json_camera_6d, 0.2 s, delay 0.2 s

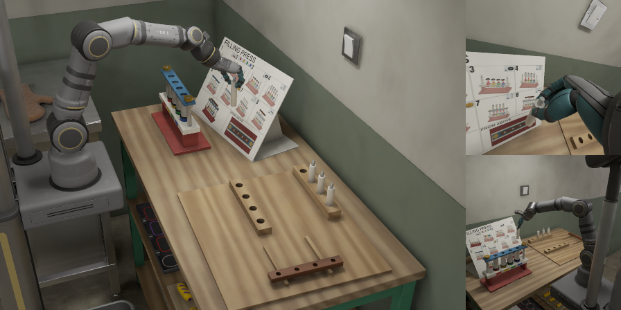R 3 -230 1903, 14 56 82, 95 17 -27, 13, tips 13 26 105, 18 52 106, 3 51 105. Base. Camera 1085, 0 -84 -54
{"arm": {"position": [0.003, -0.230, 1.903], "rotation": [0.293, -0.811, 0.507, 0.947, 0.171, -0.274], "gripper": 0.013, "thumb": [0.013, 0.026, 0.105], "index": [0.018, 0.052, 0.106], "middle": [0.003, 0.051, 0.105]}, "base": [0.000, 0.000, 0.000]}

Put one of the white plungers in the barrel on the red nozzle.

{"arm": {"position": [-0.083, -0.287, 1.956], "rotation": [0.265, -0.819, 0.509, 0.956, 0.156, -0.247], "gripper": 0.000, "thumb": [0.014, 0.037, 0.102], "index": [0.018, 0.044, 0.103], "middle": [0.003, 0.047, 0.104]}, "base": [0.000, 0.000, 0.000]}
